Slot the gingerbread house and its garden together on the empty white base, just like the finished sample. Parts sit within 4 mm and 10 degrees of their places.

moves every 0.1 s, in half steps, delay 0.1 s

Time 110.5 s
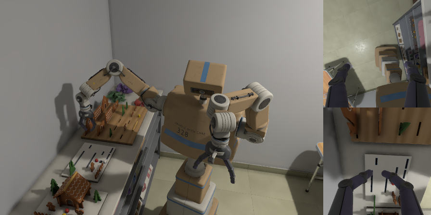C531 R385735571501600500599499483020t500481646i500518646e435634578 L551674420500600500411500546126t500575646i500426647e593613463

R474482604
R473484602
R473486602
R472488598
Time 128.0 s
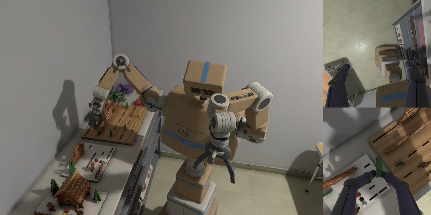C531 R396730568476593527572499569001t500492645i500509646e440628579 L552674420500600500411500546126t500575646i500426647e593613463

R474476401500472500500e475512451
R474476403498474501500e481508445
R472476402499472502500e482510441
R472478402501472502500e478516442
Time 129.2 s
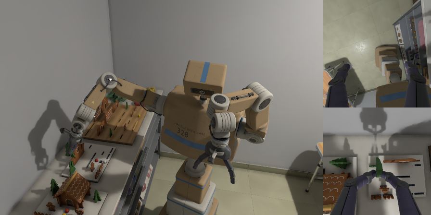C531 R379732507466593511522497597001t500492645i500509646e429641542 L551674420500600500411500546126t500575646i500426647e593613463

R502508501498496501500
hold
hold
R502500501
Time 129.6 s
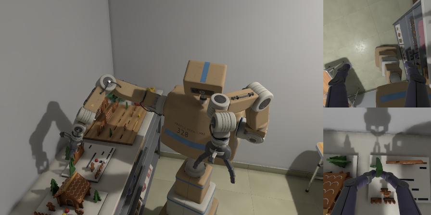C531 R378736507465593509518498598001t500492645i500509646e428643542 L552674420500600500411500546126t500575646i500426647e593613463

R502506501502500501500
R502516501
R502524501500500500500
R502532501
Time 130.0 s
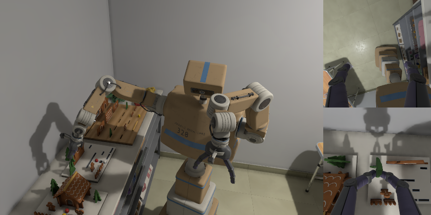C531 R378738507465593510518497598001t500492645i500509646e427644540 L552674420500600500411500546126t500575646i500426647e593613463

R504536501
R504532501
R504526501
R504520501
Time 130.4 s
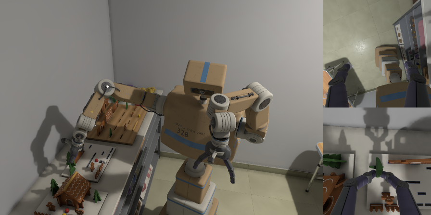C531 R378746507465593510518497598001t500492645i500509646e426648539 L551674420500600500411500546126t500575646i500426647e593613463

R502516501
R502518501
R502524501
R502528501
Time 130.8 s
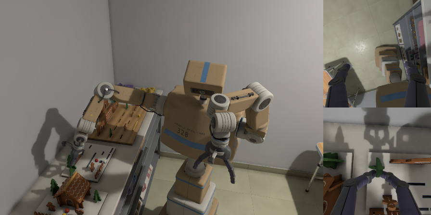C531 R378752507465593510518497598001t500492645i500509646e425651537 L552674420500600500411500546126t500575646i500426647e593613463

R504530501
R504524501
R502516501
R503508503
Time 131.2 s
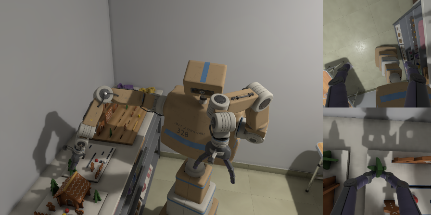C531 R378759507465593510518497598001t500492645i500509646e424655535 L551674420500600500411500546126t500575646i500426647e593613463

hold
hold
Rt500506498i500491496
Rt500501500i500499500
Rt500498500i500502500
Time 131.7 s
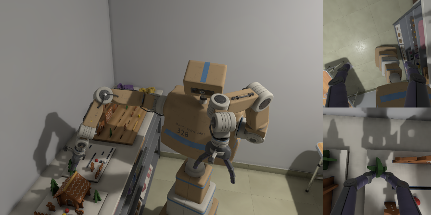C531 R378760507465593509518497598001t500491645i500510646e424656535 L552674420500600500411500546126t500575646i500426647e593613463

Rt500496500i500504500
Rt500492500i500507500
Rt500491500i500507500
Rt500494500
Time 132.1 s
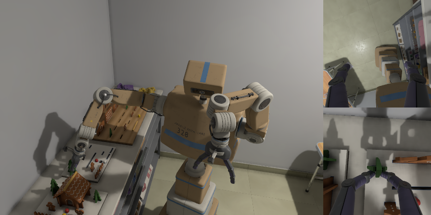C531 R378760507465593509518497598012t500485645i500514646e424656535 L551674420500600500411500546126t500575646i500426647e593613463

Ri500502500
hold
Rt500500501
R502486501
R502468501
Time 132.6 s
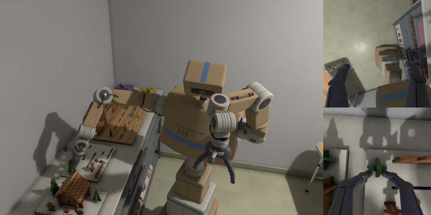C531 R378760507465593509518497598020t500481646i500518646e424656535 L552674420500600500411500546126t500575646i500426647e593613463

R504444501
R504424501
R503416503500502500500
R504422509500506500500e511466518
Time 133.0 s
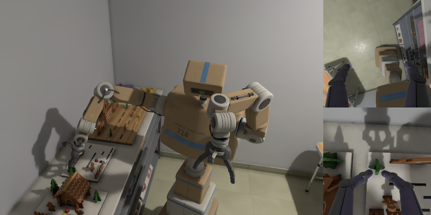C531 R378752507465593509518497598020t500481646i500518646e425649538 L551674420500600500411500546126t500575646i500426647e593613463

R512438528499512498500
R523454554497520497500
R531468579495528497500
R536476596493532496500
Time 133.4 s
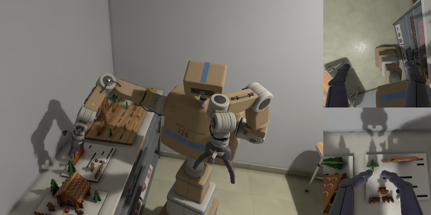C531 R381736513467594510527499596020t500481646i500518646e427642547 L551674420500600500411500546126t500575646i500426647e593613464

R537484600495532495500
R542490603495532495500e510500591
R542494603495532495500e523486581
R540494605495534495500i500500501e530490581
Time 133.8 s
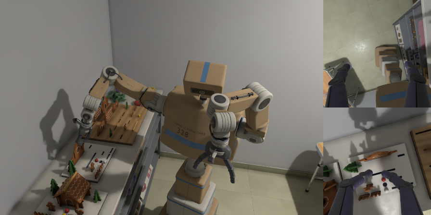C531 R388733534472595512548503587020t500481646i500518646e428641570 L551674420500600500411500546126t500575646i500426647e593613463

R540496605495534495500e534498582
R540498605495534495500e541496578
R539500599495532495500e545490567
R537504592495530495500
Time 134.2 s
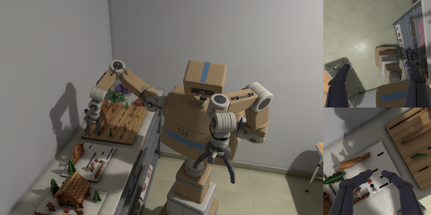C531 R396733556478597513568506573020t500481646i500518647e436640589 L552674420500600500411500546126t500575646i500426647e593613463

R529508571497522495500
R520512551497518497500
R512510528499512498500
R505502511
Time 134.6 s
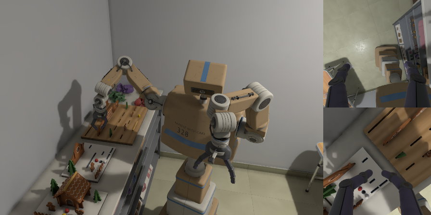C531 R402735572483598512581506559020t500481646i500518647e444638599 L552674420500600500411500546126t500575646i500426647e593613463

R503498503500500500500
hold
hold
B496501500
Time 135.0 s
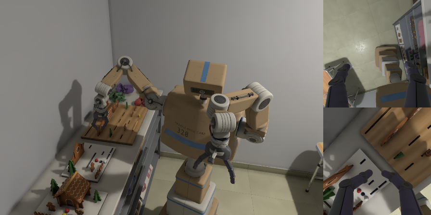C531 R403736574484598512582506557020t500481646i500518647e445638600 L552674420500600500411500546126t500575646i500426647e593613463

R502496501 B484503500
B469505500
B457507500
B452508500
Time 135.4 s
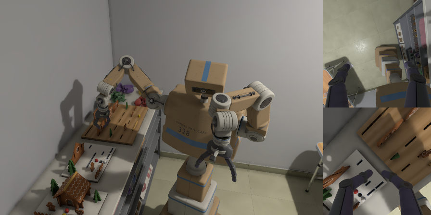C531 R406736579485598513582505557020t500481646i500518647e450638606 L555674425501600501411500546126t500575646i500426647e598612469

B456507500
B465506500
B481503500
hold
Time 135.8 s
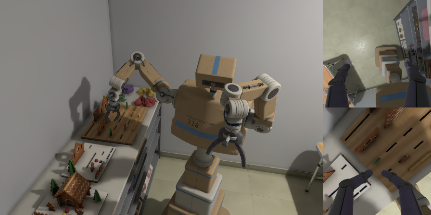C531 R419736596484598512582507557020t500481646i500518647e460638620 L568673442500600500411500546126t500575646i500426647e608613484

hold
hold
hold
hold
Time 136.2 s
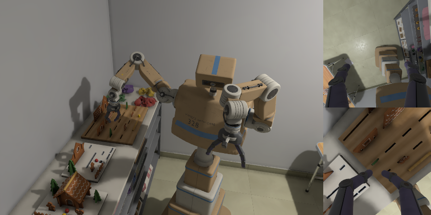C531 R419736595484598513582506557020t500481646i500518647e461639622 L567674442500600501411500546126t500575646i500426647e609613485

hold
hold
R503498503
R508500516498506501500
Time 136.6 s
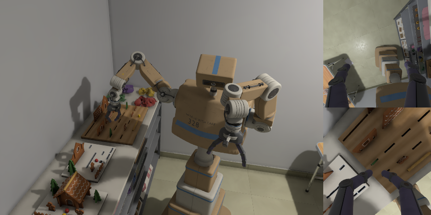C531 R419736596484598512582506557020t500481646i500518647e461638622 L568674442500600500411500546126t500575646i500426647e610613485

R516504535498512499500
R524510558495518497500
R531516577495524497500
R536518590493528498500
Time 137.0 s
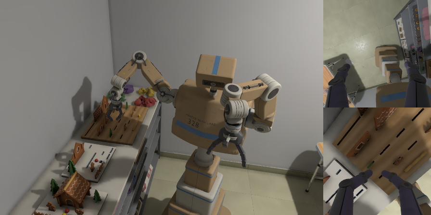C531 R422738603486598512586506550020t500481646i500518647e465638626 L568674442500600500411500546126t500575646i500426647e610613485

R538520596493530496500
R540520595493530496500 L504498501
R540522597493532496500
R538520597495532495500
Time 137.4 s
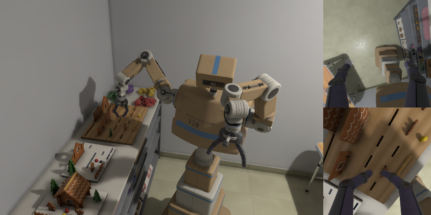C531 R429743624491599508595506529020t500481646i500518647e476639634 L568674442500600500411500546126t500575646i500426647e610613485

R538520597495530495500
R538522596495530495500e528528528
R538524596495530497500e521534525
R536526588495530497500
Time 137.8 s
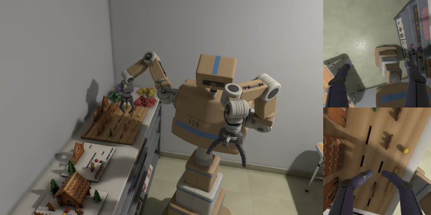C531 R437749645497600504600503505020t500481646i500518647e483643640 L568674442500600500411500546126t500575646i500426647e609613485

R531526577495526497500
R521524555497518497500
R513520532498512499500
R507510513500506500500
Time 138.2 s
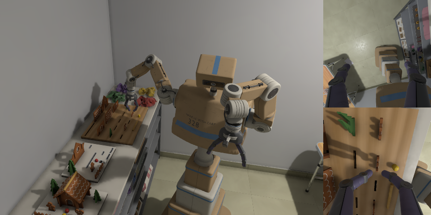C531 R443755662500600500599500486020t500481646i500518647e485650644 L568674442500600500411500546126t500575646i500426647e609613485

hold
hold
R502496501
R502500501
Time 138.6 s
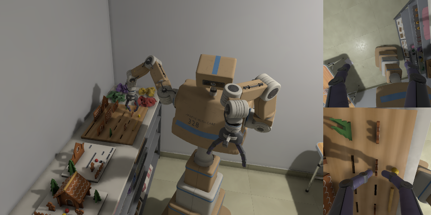C531 R444757663500600500599500484020t500481646i500518647e485652644 L568674442500600500411500546126t500575646i500426647e609613485

R500514500
R498530499
R500534500
R502530499
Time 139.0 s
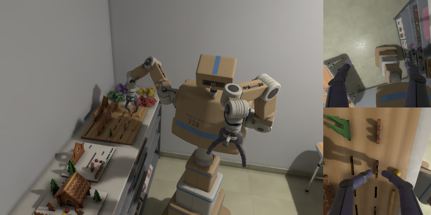C531 R444760663500600500599500484020t500481646i500518647e484654645 L568674442500600500411500546126t500575646i500426647e609613485

R502514501
hold
R504498499
hold
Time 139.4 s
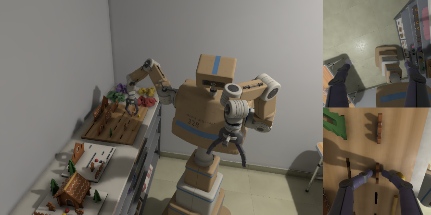C531 R443765663500600500599500484020t500481646i500518647e483657645 L568674442500600500411500546126t500575646i500426647e609613485

Rt500506500i500494500
hold
Rt500506500i500494500
Rt500506500i500494500
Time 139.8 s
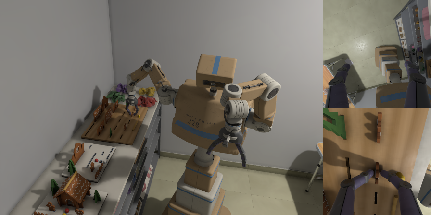C531 R443765663500600500599500484013t500485646i500515647e483657646 L568674442500600500411500546126t500575646i500426647e609613485

Rt500506500i500494500
Rt500506500i500494500
Rt500503499i500495498
Rt500506496i500489494
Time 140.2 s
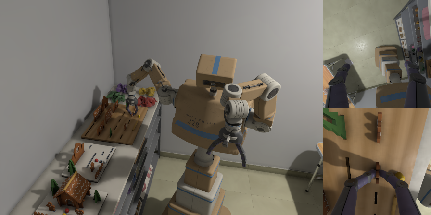C531 R443765663500600500599500484004t500490647i500511648e483657646 L568674442500600500411500546126t500575646i500426647e609613485

Rt500510494i500483491
Rt500511494i500483491
R502494499t500511495i500484492
R502478499
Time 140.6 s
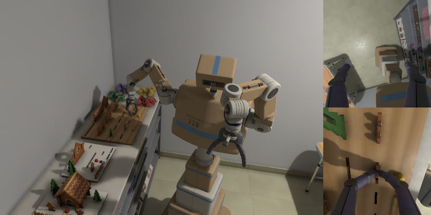C531 R443765663500600500599500484001t500491646i500509647e483657646 L568674442500600500411500546126t500575646i500426647e609613485

R501458498
R499444482498502501500
R496438462
R490446432498500499500
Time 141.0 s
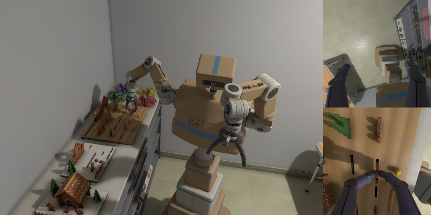C531 R443757661500600500599500483001t500491646i500509646e484652644 L568674442500600500411500546126t500575646i500426647e609613485

R484458409e499474488
R483472397498500499500
R482484395496500499500
R482492393
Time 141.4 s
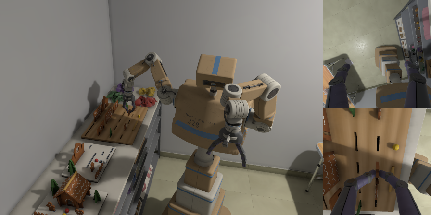C531 R440748643500600500599500483001t500491646i500509646e485645641 L568674442500600500411500546126t500575646i500426647e609613485

R482496393496500501500
R481496391
R482496393496502499500
R482496395
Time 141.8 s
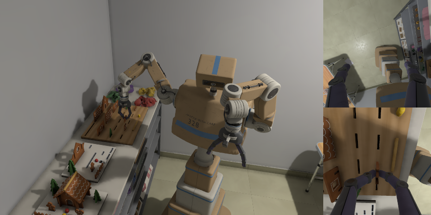C531 R435747619500600498599500483001t500491646i500509646e477645638 L568674442500600500411500546126t500575646i500426647e609613485

R482496395496500499500e442524476
R482496395e439530473
R484496393496500501500
R484496394496500501500
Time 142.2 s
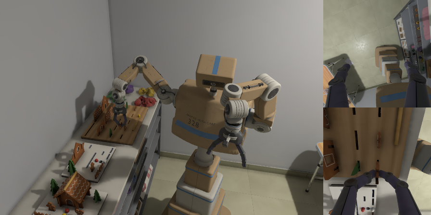C531 R431747595501600496598498482001t500491646i500509646e464649632 L568674442500600500411500546126t500575646i500426647e610613485

R482496395
R482498395498500501500
R483500399496500501500e439550435
R488500433e462530452
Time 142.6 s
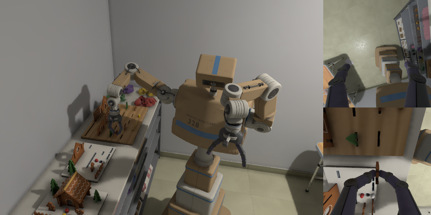C531 R427747571501600494598498482001t500491646i500509646e449659620 L568674442500600500411500546126t500575646i500426647e610613485

R497500464e480518470
R501500481498500501500
R499500482
R497500480
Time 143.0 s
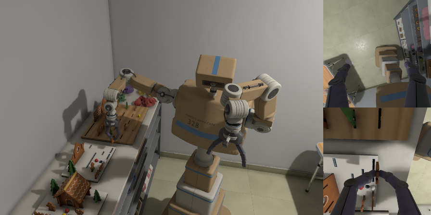C531 R425748561501600493598498482001t500491646i500509646e444663613 L568674442500600500411500546126t500575646i500426647e610613485

R499500480
R499502482e489524480
R500502484e490520484
R498500486e492508484 Le496500501
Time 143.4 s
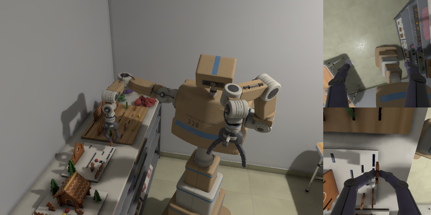C531 R424748556501600493598498482001t500491646i500509646e441669609 L568674442500600500411500546126t500575646i500426647e610613485

R499498482e492498484
R500506475498500501500e491476473 Le494504500
R497518466e492448455
R495526456498500501500e489444437
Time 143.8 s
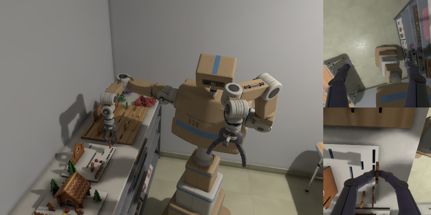C531 R423750551501600492598498482001t500491646i500509646e439668605 L568674442500600500411500546126t500575646i500426647e610612485

R497528459e489468445
R500532475
R501526489
R501512498
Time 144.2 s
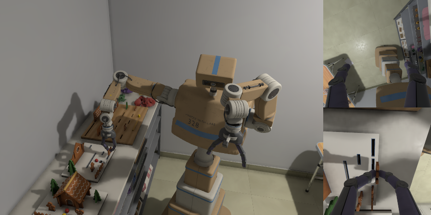C531 R422757543501600492598498482001t500491646i500509646e437660594 L568674442500600500411500546126t500575646i500426647e610612485

hold
R502494501498500501500
hold
hold
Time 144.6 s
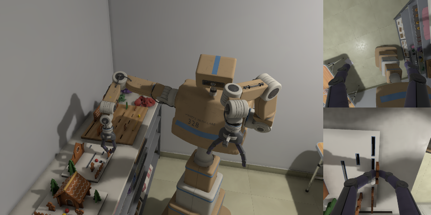C531 R422759543501600491598498482001t500491646i500509646e437660593 L568674442500600500411500546126t500575646i500426647e610612485

hold
hold
R503496503
hold
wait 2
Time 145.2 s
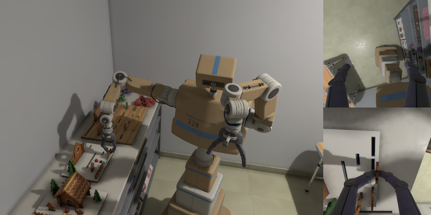C531 R422759543501600491598498482001t500491646i500509646e437661594 L568674442500600500411500546126t500575646i500426647e610612485

R495500503
R489504505
R489506505
R493504504
